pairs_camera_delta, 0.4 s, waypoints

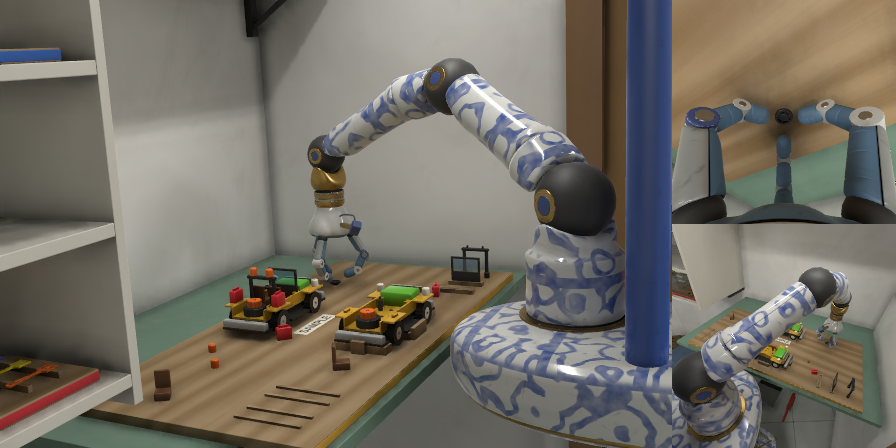R -2 109 1718, 7 98 19, -100 7 -2, 36, tips 0 -26 133, 22 13 133, -22 13 133. Base. Camera 471, -6 -98 -20

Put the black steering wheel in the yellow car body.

position x=+1 y=+15 z=+3 rotation rx=+0.0 ry=+4.6 rz=+0.7 grip=+1 thumb thumb_x=+0 thumb_y=+0 thumb_z=+0 index index_x=+0 index_y=+0 index_z=+0 middle middle_x=+0 middle_y=+0 middle_z=+0 | base forward=+0 left=+0 turn_left=+0.0
